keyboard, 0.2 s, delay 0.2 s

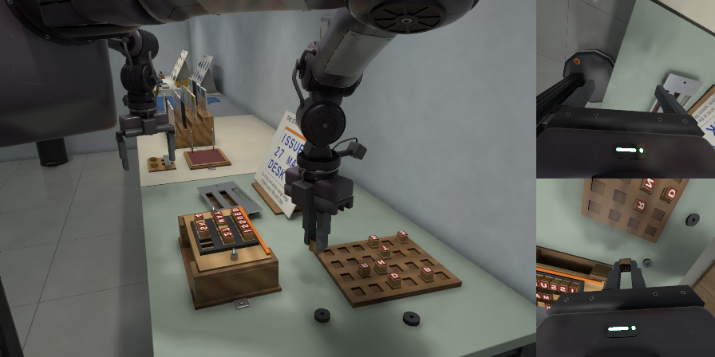R 77 339 590, 0 100 0, 65 0 -76, 17. L -309 312 958, 0 100 0, 82 0 57, 110. Base. Camera 1203, 0 36 93, 100 1 0

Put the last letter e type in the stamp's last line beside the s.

R> a34 r8 w8 q13 x17
